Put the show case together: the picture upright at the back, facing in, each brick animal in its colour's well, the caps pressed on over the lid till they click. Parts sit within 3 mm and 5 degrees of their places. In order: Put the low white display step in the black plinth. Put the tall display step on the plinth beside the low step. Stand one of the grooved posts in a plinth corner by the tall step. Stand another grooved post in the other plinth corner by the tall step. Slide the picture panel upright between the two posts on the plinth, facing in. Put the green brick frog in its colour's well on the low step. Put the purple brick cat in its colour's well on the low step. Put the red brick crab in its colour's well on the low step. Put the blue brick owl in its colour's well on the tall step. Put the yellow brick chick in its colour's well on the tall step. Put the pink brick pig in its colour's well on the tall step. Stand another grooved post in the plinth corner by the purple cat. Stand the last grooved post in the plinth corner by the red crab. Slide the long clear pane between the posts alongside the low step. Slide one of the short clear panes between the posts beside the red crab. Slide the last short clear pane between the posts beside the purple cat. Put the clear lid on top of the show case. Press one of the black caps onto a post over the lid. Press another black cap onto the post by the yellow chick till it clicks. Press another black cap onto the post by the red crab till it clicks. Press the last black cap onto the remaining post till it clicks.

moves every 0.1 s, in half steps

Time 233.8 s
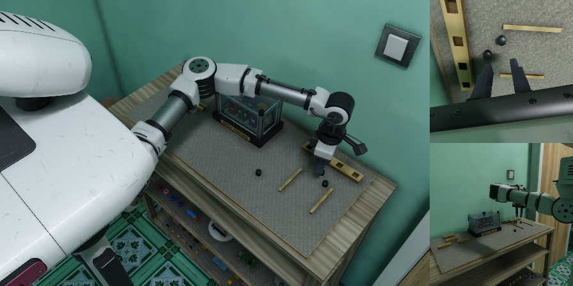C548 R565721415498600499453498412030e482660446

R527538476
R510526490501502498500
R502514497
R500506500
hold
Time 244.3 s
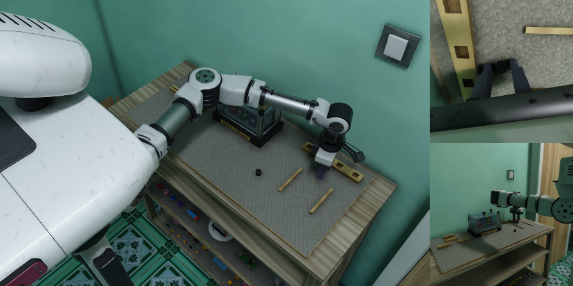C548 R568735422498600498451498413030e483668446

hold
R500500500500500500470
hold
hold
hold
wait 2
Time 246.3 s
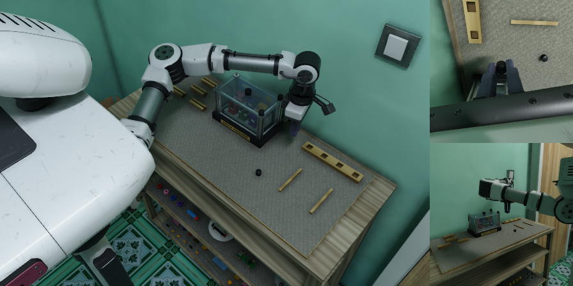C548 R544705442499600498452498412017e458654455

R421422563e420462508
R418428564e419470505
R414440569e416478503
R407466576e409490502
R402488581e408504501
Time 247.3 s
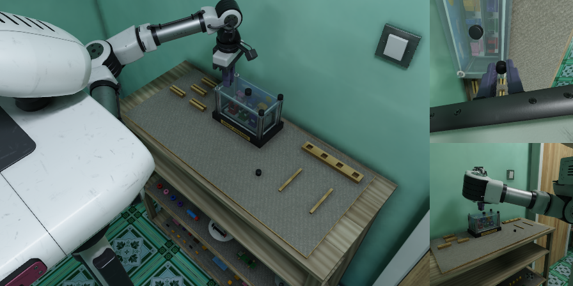C548 R496691480499600498452498412017e414650455

R437518552
R463524530
R484526512
R499518502
hold
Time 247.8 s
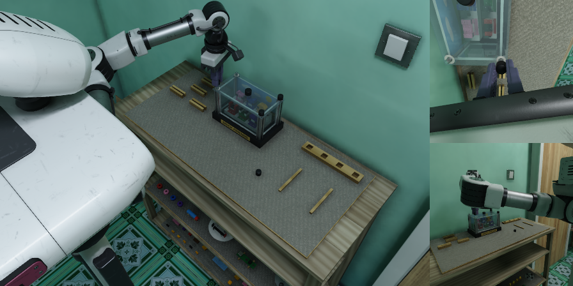C548 R489697485499600498452498412017e408654454

hold
hold
R500506500502498501500
R499512502
R499516502
R499516502
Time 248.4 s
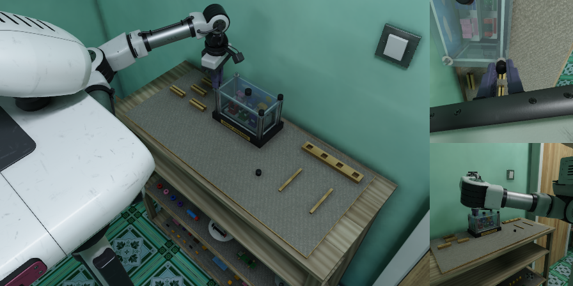C548 R489699485499600499453499412017e408655454

R500516500
R500516500
hold
hold
R500510500
R500516500
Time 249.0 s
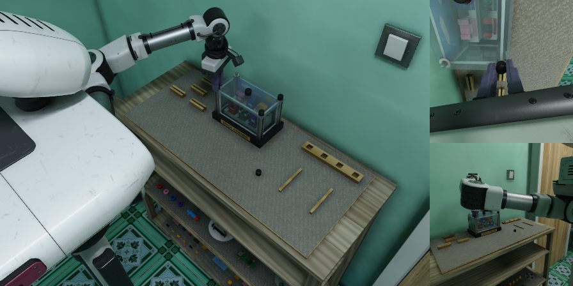C548 R489701485499600499453499412017e407656454

R500522500e494506499
R500526500500500500500e494506499
hold
R499526502
hold
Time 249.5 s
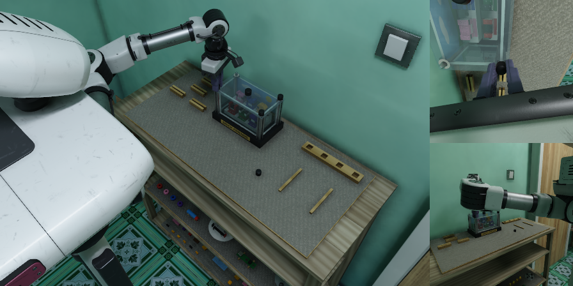C548 R489702485500600500453500412017e407656454

hold
hold
R500514500
R500506500
R500500500
R500498500
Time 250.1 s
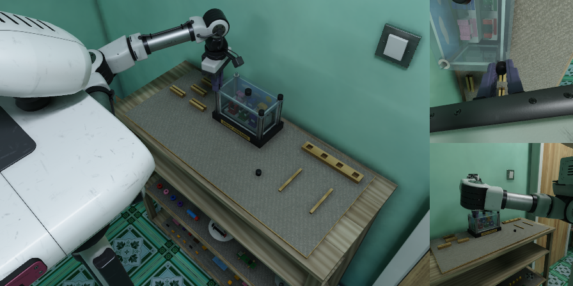C548 R489702485499600500453499412016e407656454

R500496500
hold
R500500500
R500504500
R500504500
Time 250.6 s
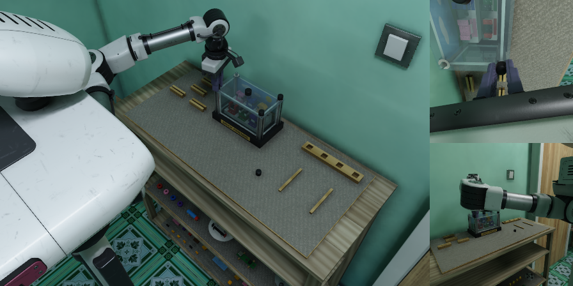C548 R489702485499600499453499412016e407656454

hold
hold
R500502500500500500510
R500502500500500500506
hold
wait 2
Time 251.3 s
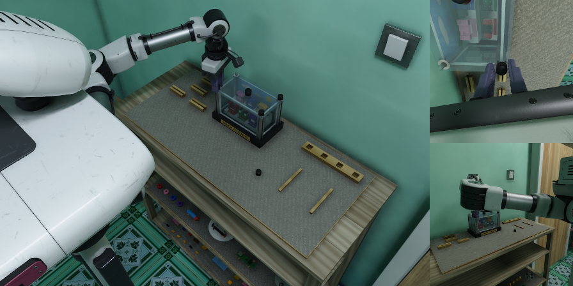C548 R489702485499600499453499412022e407656454

hold
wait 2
R500482500
R501464498
R509456484e506472497
R518464464
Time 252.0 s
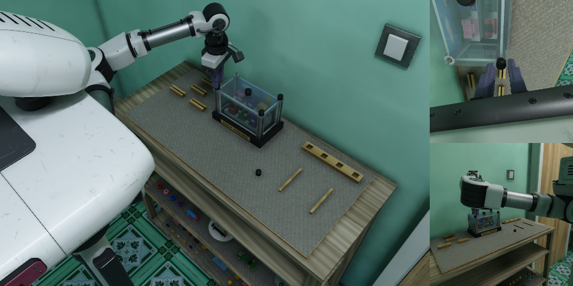C548 R490696484499600499453499412022e408653454

R532482435
R545504408500502500508e519494504
R553516392e527494506
R555518389e535494508
R554526391498500499500e540500511
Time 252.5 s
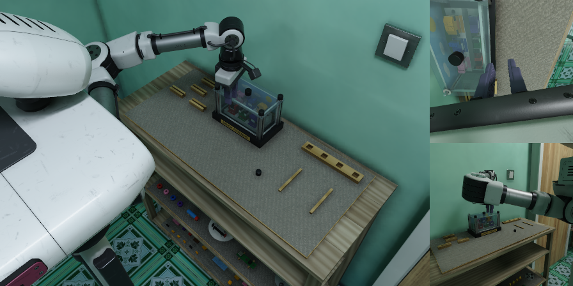C548 R501696461499600500452500412022e413651455

R552540394e548508513
R548560401e552516513
R546572406e554524514
R543578412e559528513
R543578414e565530511
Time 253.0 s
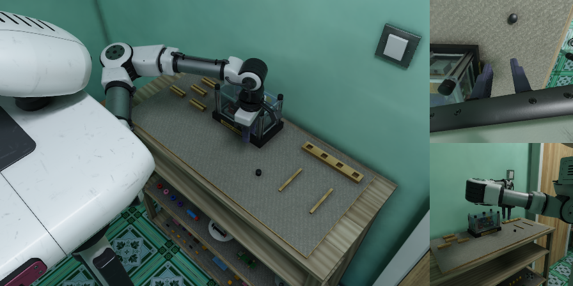C548 R514712436499600500452499412030e427655458

R538574425e560528508
R529564440498502499500
R518548464
R506534485
R502518497
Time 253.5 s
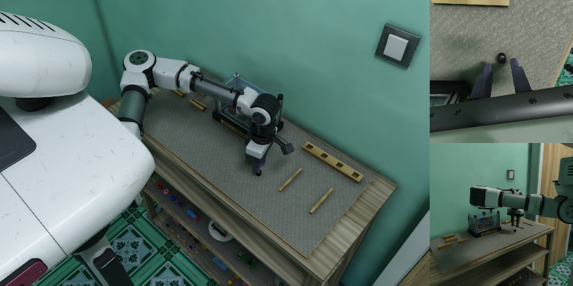C548 R520727423499600499452499412030e439661459

hold
hold
hold
R499516502
R499532502
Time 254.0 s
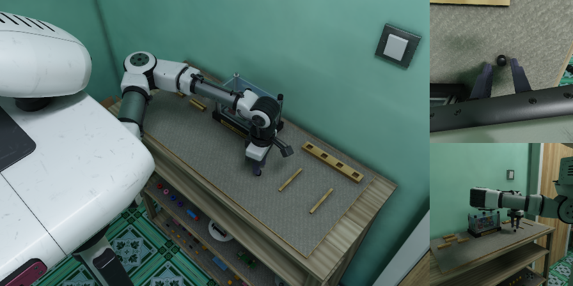C548 R520729423499600499452499412030e439662459

R500536500
R501530498
R500516500
hold
R500500500
R500500500500500500470
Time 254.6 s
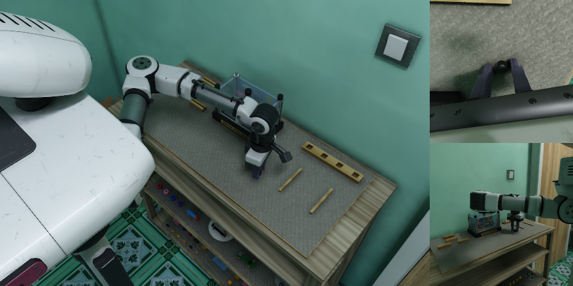C548 R520734423499600499452499412030e439666460

Re500494500
hold
hold
hold
hold
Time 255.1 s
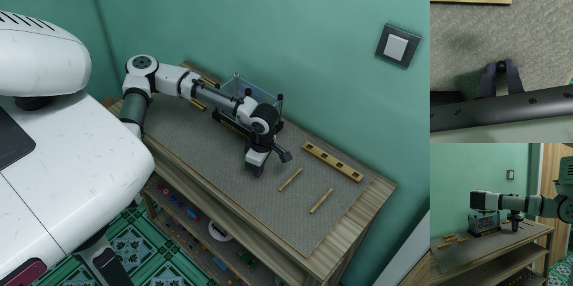C548 R520734423499600499452499412017e439665460

hold
hold
R499482502
R499460506
R495432525
R492412543e471454495
